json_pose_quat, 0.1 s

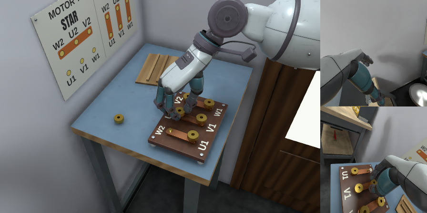R 699 -348 60, -1 0 -100, 69 73 -1, 15, tips 22 40 153, 34 74 155, 9 78 154. L 825 151 331, 0 0 -100, -100 0 0, 119, tips 21 13 152, 30 -130 154, 6 -130 154. Base. Camera 518 105 570, 33 -62 -71, -90 -43 -4
{"right": {"position": [0.699, -0.348, 0.060], "rotation": [0.002, -0.369, -0.929, 0.002], "gripper": 0.015, "thumb": [0.022, 0.040, 0.153], "index": [0.034, 0.074, 0.155], "middle": [0.009, 0.078, 0.154]}, "left": {"position": [0.825, 0.151, 0.331], "rotation": [0.000, 0.707, -0.707, 0.000], "gripper": 0.119, "thumb": [0.021, 0.013, 0.152], "index": [0.030, -0.130, 0.154], "middle": [0.006, -0.130, 0.154]}, "base": [0.000, 0.000, 0.000]}

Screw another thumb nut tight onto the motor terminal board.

{"right": {"position": [0.699, -0.347, 0.061], "rotation": [-0.003, -0.502, -0.865, -0.002], "gripper": 0.000, "thumb": [0.025, 0.072, 0.140], "index": [0.031, 0.058, 0.149], "middle": [0.008, 0.061, 0.147]}, "left": {"position": [0.825, 0.151, 0.330]}}
